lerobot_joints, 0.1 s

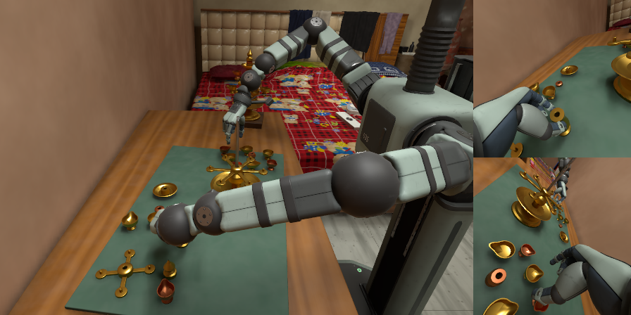R joints 144 47 24 112 20 -18 -74, 493 -218 100, -1 -1 -100, 65 76 -1, 35, tips 13 7 105, 13 72 106, 5 37 63, -8 34 56. L joints 105 34 43 62 5 -44 -47, 622 181 54, -26 -43 -86, -85 53 -1, 9, tips 13 -23 105, 13 -54 106, 5 -37 62, -8 -34 56. Torso joints 618. Base. Camera 508 693 547, -2 -87 -50, -100 1 2
{"right_j1.pos": 143.9, "right_j2.pos": 47.0, "right_j3.pos": 24.3, "right_j4.pos": 111.6, "right_j5.pos": 19.8, "right_j6.pos": -18.2, "right_j7.pos": -74.4, "right_grip.pos": 43, "right_thumb_x.pos": 12.7, "right_thumb_y.pos": 6.7, "right_thumb_z.pos": 104.6, "right_index_x.pos": 12.6, "right_index_y.pos": 71.7, "right_index_z.pos": 105.6, "right_middle_x.pos": 4.9, "right_middle_y.pos": 36.8, "right_middle_z.pos": 62.5, "right_ring_x.pos": -8.2, "right_ring_y.pos": 34.1, "right_ring_z.pos": 55.7, "left_j1.pos": 105.5, "left_j2.pos": 34.3, "left_j3.pos": 43.4, "left_j4.pos": 62.4, "left_j5.pos": 5.3, "left_j6.pos": -43.9, "left_j7.pos": -46.9, "left_grip.pos": 12, "left_thumb_x.pos": 12.8, "left_thumb_y.pos": -23.5, "left_thumb_z.pos": 104.7, "left_index_x.pos": 12.7, "left_index_y.pos": -54.1, "left_index_z.pos": 105.8, "left_middle_x.pos": 5.4, "left_middle_y.pos": -36.6, "left_middle_z.pos": 62.2, "left_ring_x.pos": -8.2, "left_ring_y.pos": -34.1, "left_ring_z.pos": 55.8, "t1.pos": 618.5, "forward.pos": 0.0, "left.pos": 0.0, "turn_left.pos": 0.0}

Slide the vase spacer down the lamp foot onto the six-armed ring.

{"right_j1.pos": 143.9, "right_j2.pos": 47.0, "right_j3.pos": 24.3, "right_j4.pos": 111.6, "right_j5.pos": 19.8, "right_j6.pos": -18.2, "right_j7.pos": -74.4, "right_grip.pos": 43, "right_thumb_x.pos": 12.7, "right_thumb_y.pos": 6.6, "right_thumb_z.pos": 104.6, "right_index_x.pos": 12.6, "right_index_y.pos": 71.9, "right_index_z.pos": 105.6, "right_middle_x.pos": 4.9, "right_middle_y.pos": 36.0, "right_middle_z.pos": 62.6, "right_ring_x.pos": -8.2, "right_ring_y.pos": 34.1, "right_ring_z.pos": 56.0, "left_j1.pos": 105.5, "left_j2.pos": 34.3, "left_j3.pos": 43.4, "left_j4.pos": 62.4, "left_j5.pos": 5.4, "left_j6.pos": -44.0, "left_j7.pos": -46.9, "left_grip.pos": 8, "left_thumb_x.pos": 12.9, "left_thumb_y.pos": -26.5, "left_thumb_z.pos": 103.2, "left_index_x.pos": 13.2, "left_index_y.pos": -48.8, "left_index_z.pos": 104.3, "left_middle_x.pos": 5.4, "left_middle_y.pos": -35.8, "left_middle_z.pos": 62.2, "left_ring_x.pos": -8.2, "left_ring_y.pos": -34.1, "left_ring_z.pos": 54.8, "t1.pos": 618.5, "forward.pos": 0.0, "left.pos": 0.0, "turn_left.pos": 0.0}
